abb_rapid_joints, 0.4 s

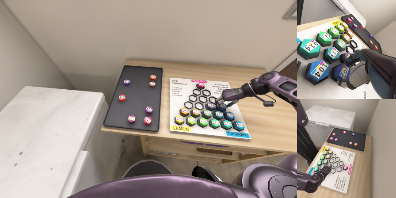R joints 70 79 -91 74 132 -71 -98, 398 -418 888, 0 0 -100, 19 98 0, 31, tips 13 18 105, 20 61 106, 6 61 105, -9 36 47, -18 35 43. Torso joints 676. Base. Camera 122 -9 1386, 57 -4 -82, -8 -100 0
MoveAbsJ [70.5,79.1,-91.1,73.6,131.6,-70.7,-98.5], vmax, fine, tool0;
g_MoveTo 30.7;
Set_thumb [13.4,17.6,104.7];
Set_index [20.3,60.9,105.5];
Set_middle [5.7,60.9,105.2];
Set_ring [-8.8,35.8,46.8];
Set_little [-18.3,34.8,43.1];
Set_torso [675.9];
Set_base [0.0,0.0,0.0];

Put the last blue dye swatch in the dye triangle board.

MoveAbsJ [69.7,78.8,-91.2,73.2,131.9,-70.1,-99.2], vmax, fine, tool0;
g_MoveTo 15.8;
Set_thumb [13.6,24.5,102.7];
Set_index [19.3,56.9,104.5];
Set_middle [5.7,57.7,104.2];
Set_ring [-9.0,36.0,46.4];
Set_little [-18.0,34.9,43.2];
